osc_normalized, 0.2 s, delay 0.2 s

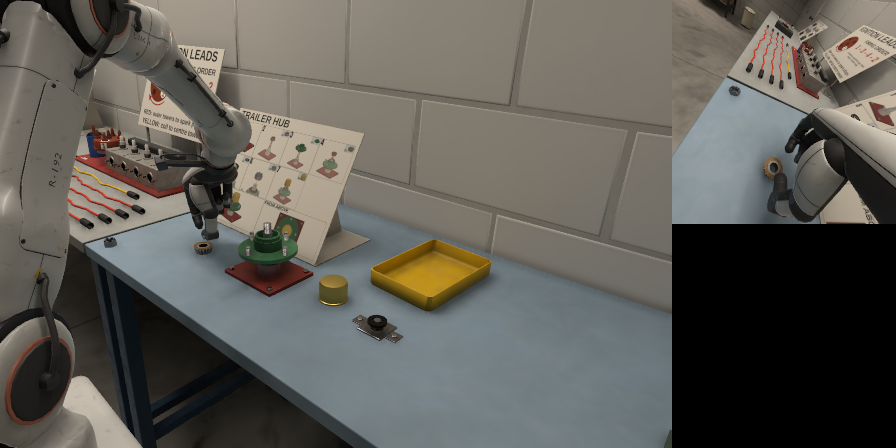R 536 442 42, 0 -1 -100, 29 96 -1, 24, tips 23 35 154, 24 99 156, 9 61 105, -14 57 94, -30 55 85. Camera 28 -462 492, 66 64 -39, 71 -71 2

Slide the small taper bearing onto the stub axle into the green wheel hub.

[-0.001, 0.001, -0.066, 0.010, 0.005, -0.013, 0.65, 0.000, 0.000, 0.000, 0.000, 0.000, 0.000, 0.000, 0.000, 0.000, 0.000, 0.000, 0.000, 0.000, 0.000, 0.000]
